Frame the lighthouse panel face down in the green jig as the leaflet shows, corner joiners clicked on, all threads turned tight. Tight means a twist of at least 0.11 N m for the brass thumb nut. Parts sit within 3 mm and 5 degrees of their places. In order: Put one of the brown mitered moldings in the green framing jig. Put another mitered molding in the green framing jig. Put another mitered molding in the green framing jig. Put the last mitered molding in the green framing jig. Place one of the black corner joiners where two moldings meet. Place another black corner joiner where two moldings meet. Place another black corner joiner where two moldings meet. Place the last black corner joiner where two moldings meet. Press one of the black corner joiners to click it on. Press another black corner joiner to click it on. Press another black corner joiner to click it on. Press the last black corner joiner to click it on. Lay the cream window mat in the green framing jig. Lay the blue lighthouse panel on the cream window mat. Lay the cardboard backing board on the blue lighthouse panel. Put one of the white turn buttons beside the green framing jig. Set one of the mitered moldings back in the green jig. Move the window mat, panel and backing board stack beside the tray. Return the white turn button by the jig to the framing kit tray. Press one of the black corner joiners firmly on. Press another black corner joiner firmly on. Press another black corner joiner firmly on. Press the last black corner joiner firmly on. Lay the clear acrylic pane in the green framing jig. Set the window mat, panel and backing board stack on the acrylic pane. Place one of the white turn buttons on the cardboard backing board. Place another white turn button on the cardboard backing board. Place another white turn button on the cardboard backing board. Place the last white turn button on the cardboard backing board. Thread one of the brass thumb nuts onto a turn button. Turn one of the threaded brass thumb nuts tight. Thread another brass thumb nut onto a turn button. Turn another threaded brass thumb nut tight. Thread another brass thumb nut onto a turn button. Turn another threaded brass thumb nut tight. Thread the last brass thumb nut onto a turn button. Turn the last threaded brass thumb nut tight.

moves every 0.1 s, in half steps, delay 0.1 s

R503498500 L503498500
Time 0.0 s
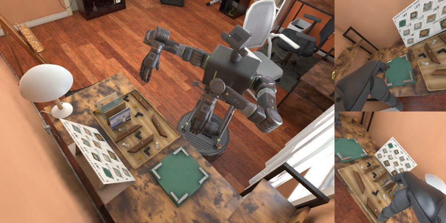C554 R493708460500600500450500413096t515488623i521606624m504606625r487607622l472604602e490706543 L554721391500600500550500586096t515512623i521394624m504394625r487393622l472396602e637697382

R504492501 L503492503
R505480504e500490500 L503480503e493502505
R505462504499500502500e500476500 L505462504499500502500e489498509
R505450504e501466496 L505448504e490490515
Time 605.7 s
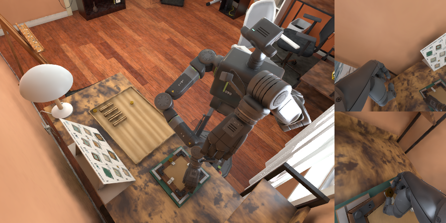C554 R552776329499600500476500403017t517524606i517569608m506544574r490541565l478539559e511713415 L540634312500600500575500566006t517468606i518438608m506457574r490459566l478461559e615636348

hold
hold
R499504502
R499508502t500503500i500497500
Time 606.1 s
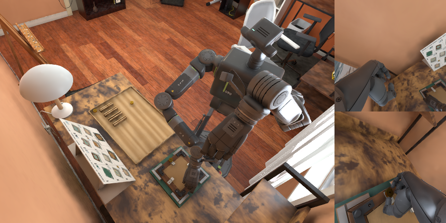C554 R552776328500600500476500403017t517524606i517569608m506544574r490541566l478539560e511714415 L541634312500600500575500566006t517468606i518438608m506457574r490459566l478461559e615636348

R499506502t501505500i501495500
Ri501495500
Ri500495500
Rt499497500i500495500
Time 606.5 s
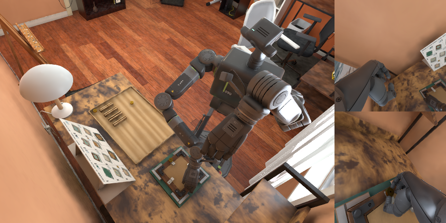C554 R552778329500600500476500403011t518528607i518564608m506544574r490541566l478539560e511714415 L541634312500600500575500566006t517468606i518438608m506457574r490459566l478461559e615636348

Rt500504498i501494497m500500499r500500499l500500499
Rt501512495i502489494m500500497r500500497l501500497
Rt502519492i503485491
Rt502517492m500500497r500500497l501500497
Rt502519491i504482490m500500497r500500497
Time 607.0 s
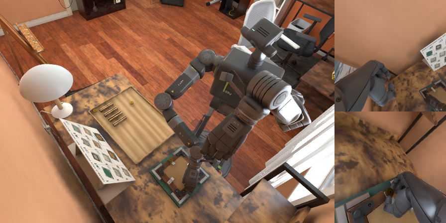C554 R552778328500600500476500403010t517528606i518563608m507544572r490540564l479539557e511714415 L541634312500600500575500566006t517468606i518438608m506457574r490459566l478461559e615636348

Rm500500497r500500497l500500498
Rm500500497r500500497l500500498
R502498501500506500500e501496496
R500500503500538500500m500500497r500501497l500501498e520508486
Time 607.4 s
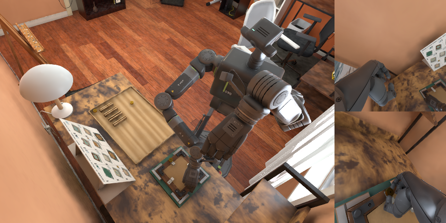C554 R552778329500600500476500403009t517529607i518563608m507544568r490540560l479540555e511714415 L541634312500600500575500566006t517468606i518438608m506457574r490459566l478461559e615636348

R500500503500568500500
R500500503500558500500m500500497l500501498
R500500503500528500500m500501498r499501498
hold
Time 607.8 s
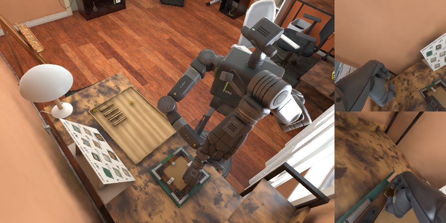C554 R552778329500600500446500416009t513529607i518563608m507544564r490541557l478541552e517717412 L541634312500600500575500566006t517468606i518438608m506457574r490459566l478461559e616636347

hold
hold
R500500500500518500500t507518490m500501499r500501499l500501499
R502500501500532500500
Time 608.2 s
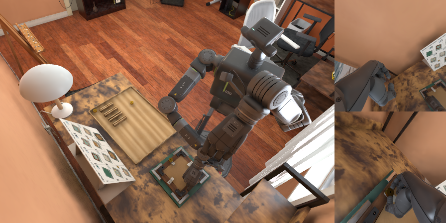C554 R552778329500600500445500417009t513529607i518563608m507545563r490542556l478541551e517717412 L541634312500600500575500566006t517468606i518438608m506457574r490459566l478461559e615636347

R502500501500528500500
hold
hold
hold
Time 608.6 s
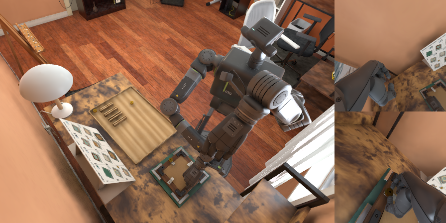C554 R552777329500600500432500426009t513529607i518562608m507546563r490543555l478542551e520719410 L541634312500600500575500566006t517468606i518438608m506457574r490459566l478461559e615636347

R503500500500518500500
R503500500500534500500t509518490r500501500e527504478
R503500500499528502500
R504500498500512503500
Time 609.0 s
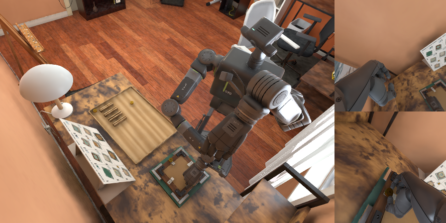C554 R552777329501600500425501434009t513530607i518562608m507546563r490543555l478542551e522719409 L541634312500600500575500566006t517468606i518438608m506457574r490459566l478461559e615636347

hold
R503500497500502500500
hold
hold
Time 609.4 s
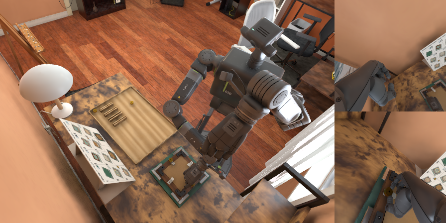C554 R552777330500600500421500438009t514530607i518562608m507546563r490543555l478542551e523719408 L541634312500600500575500566006t517468606i518438608m506457574r490459566l478461559e615636348

Rt505510496i502491496
Rt500500499i500499500
Rt500499500i500501500
Rt500498500i500502500
R504500498t501497500i500503500
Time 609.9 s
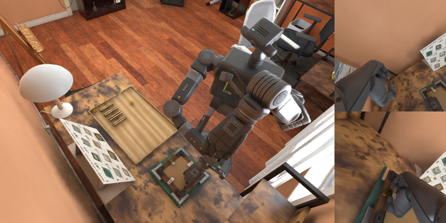C554 R552778329500600500421500438010t512529607i518563608m507546563r490543555l478542551e524719407 L541634312500600500575500566006t517468606i518438608m506457574r490459566l478461559e615636348

Rt501497501i500503500
Rt502494500i499506499m500499504r500498504l500499503
Rt503494500i499505500m500499506
Rt503498499m500500506r500498507l501498506
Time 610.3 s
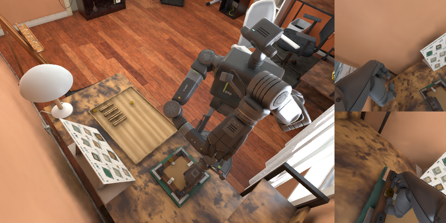C554 R552778329500600500421500438018t514523607i517568608m507545565r490542558l478541552e524719407 L541634312500600500575500566006t517468606i518438608m506457574r490459566l478461559e615636348

Rt502501499i500501500m500500506r500500504l501499503
Rt501502500m500499505r500500504
Rm500499504l500500502
Rr500500502
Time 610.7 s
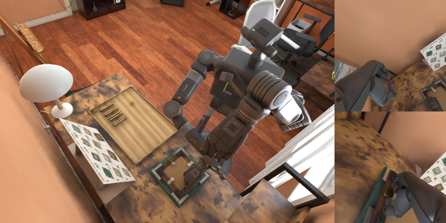C554 R552778329500600500421500438019t516523606i517570608m507544572r490541563l478540556e524719407 L541634312500600500575500566006t517468606i518438608m506457574r490459566l478461559e615636348

Rr500500502
Rl501500501
R500492503r500499501l501500501
R499460504500498500500
R492428512500496500500t500499500i500501500l500499501
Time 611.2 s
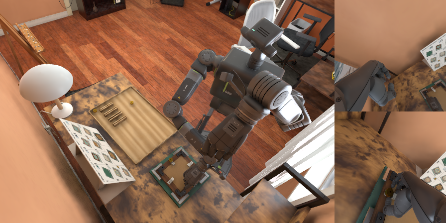C554 R552775329500600500422500438018t517524607i517570608m507544574r490540566l479540559e523719407 L541634312500600500575500566006t517468606i518438608m506457574r490459566l478461559e615636348

R473428540500484500500
R451456574500472500500e411474568
R436480598500464500500e398476599
R433492604500462500500e404478616
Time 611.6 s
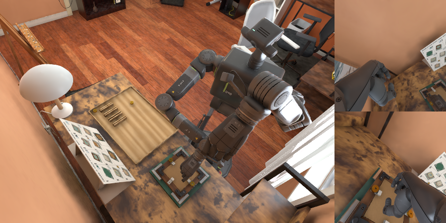C554 R546765338500600500430499428019t517523607i517571608m507544574r490540566l479539559e513715414 L541634312500600500575500566006t517468606i518438608m506457574r490459566l478461559e615636347

R433498604500462500500e414476626
R435500602501462498500e427470633
R432498602503462500500e436462640
R433498601502462501500e450454642
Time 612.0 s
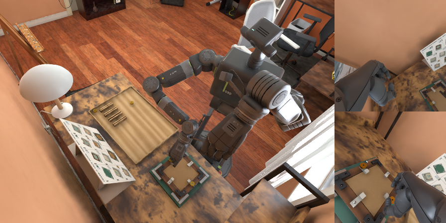C554 R530765361500600500454500411020t517523607i517571608m507544574r490540566l479539559e492708445 L540634312500600500575500566006t517468606i518438608m506457574r490459566l478461559e615636347

R435498602500460500500
R435498602500460500500
R433498601500462500500
R433498601500462500500
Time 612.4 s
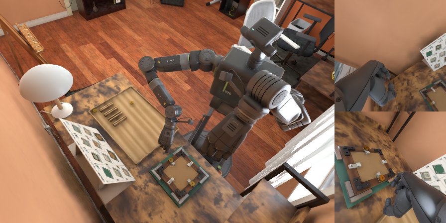C554 R517765382499600500480500402020t517523607i517571608m507544574r490540566l479539559e488697475 L540634312500600500575500566006t517468606i518438608m506457574r490459566l478461559e615636347

R433498601501462498500
R436498598501462498500
R438498592500464500500
R442498585499468502500
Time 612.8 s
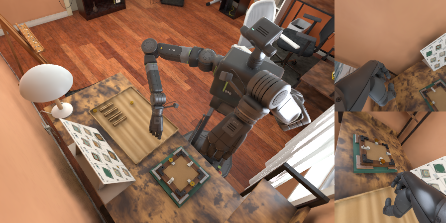C554 R505765400500600500503500400020t517523607i517571608m507544574r490540566l479539559e490688493 L540634312500600500575500566006t517468606i518438608m506457574r490459566l478461559e615636347

R445498582502468501500
R447498582502468501500
R446498583500466500500
R441500592500464500500
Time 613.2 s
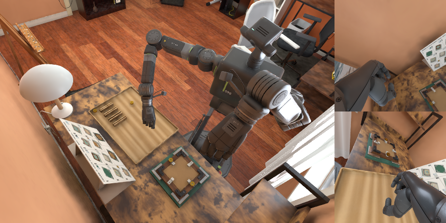C554 R492765419500600500527501404020t517523607i517571608m507544574r490540566l479539559e497681508 L541634312500600500575500566006t517468606i518438608m506457574r490459566l478461559e616636347

R437498596500462500500
R436496598500460500500
R434496599500460500500
R436498598500460500500
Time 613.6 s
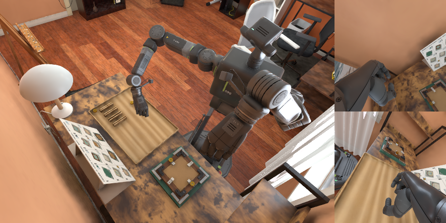C554 R479765438500600500551500414020t517523607i517571608m507544574r490540566l479539559e501679513 L541634312500600500575500566006t517468606i518438608m506457574r490459566l478461559e616636347

R436500601502460501500
R436500601502460501500
R437504596503462500500
R442522588503464500500
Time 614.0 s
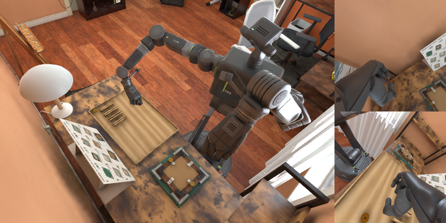C554 R467765456500600499570499428020t517523607i517571608m507544574r490540566l479539559e500679513 L541634312500600500575500566006t517468606i518438608m506457574r490459566l478461559e616636347

R453546573503470500500
R472568544502482501500
R491572516
R502548501
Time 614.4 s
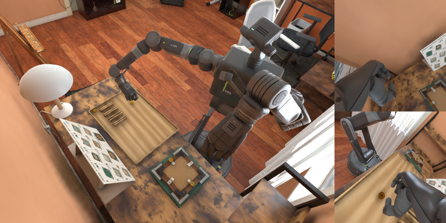C554 R459775469500600499581499441020t517523607i517571608m507544574r490540566l479539559e496684505 L540634312500600500575500566006t517468606i518438608m506457574r490459566l478461559e616636347

hold
hold
hold
hold
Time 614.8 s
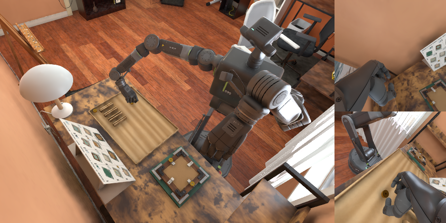C554 R459779469500600500581500441020t517523607i517571608m507544574r490540566l479539559e494687502 L541634312500600500575500566006t517468606i518438608m506457574r490459566l478461559e616636347

hold
hold
R503496497
hold
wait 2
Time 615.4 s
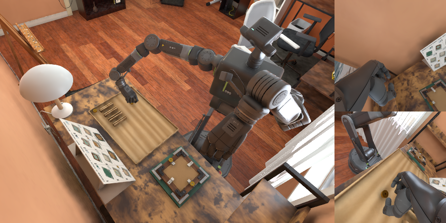C554 R459779468500600500581500441020t517523607i517571608m507544574r490540566l479539559e494687502 L540634312500600500575500566006t517468606i518438608m506457574r490459566l478461559e616636347

R504514498
R506530500
R506536500
R504532501
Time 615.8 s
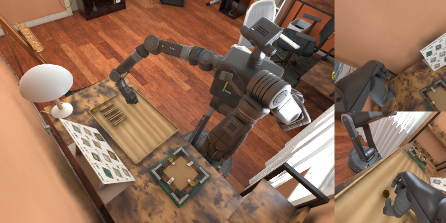C554 R459783468500600500581500441020t517523607i517571608m507544574r490540566l479539559e493689500 L541634312500600500575500566006t517468606i518438608m506457574r490459566l478461559e616636347

R503524500
R502516501
R503506500
hold
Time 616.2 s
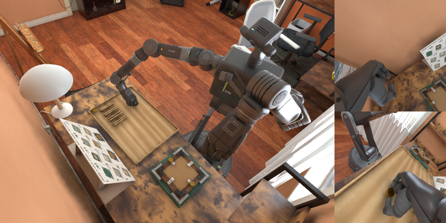C554 R459788468500600500581500441020t517523607i517571608m507544574r490540566l479539559e493691498 L540634312500600500575500566006t517468606i518438608m506457574r490459566l478461559e616636347

hold
Rt500503500i500497500
Rt501505500i500495500
hold
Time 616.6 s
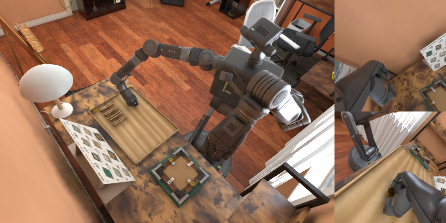C554 R459788468500600500581500441016t517525607i517568608m507544574r490540566l479539559e493691498 L541634312500600500575500566006t517468606i518438608m506457574r490459566l478461559e616636347

Ri501495500
Rt500502500i501495500
Rt500501500i500499500
Rt500500499i500499499
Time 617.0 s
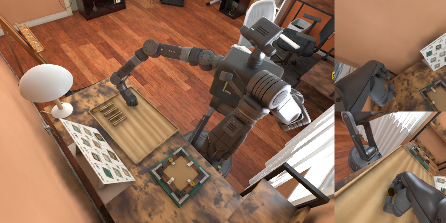C554 R459788468500600500581500441012t517527607i518564608m507544574r490540566l479539559e493691498 L541634312500600500575500566006t517468606i518438608m506457574r490459566l478461559e616636347

Rt500502498i500497498m500500498r500500498l500501498
Rt500504497i501494497m500500497r500500497l501500497
Rt500504498i501495498m500500497r500500497l501501497
Rt501505499i501493498m500500497r500500497l501501497
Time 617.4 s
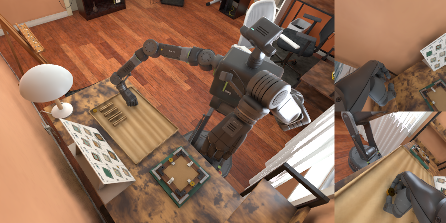C554 R459788468500600500581500441010t517529606i518564607m507544571r490540564l479539557e493691498 L540634312500600500575500566006t517468606i518438608m506457574r490459566l478461559e616636347

Rm500500497r500500497
Rm500500497r500500497l500500498
Rt500505498m500500497r500500497l500500498
R503482500
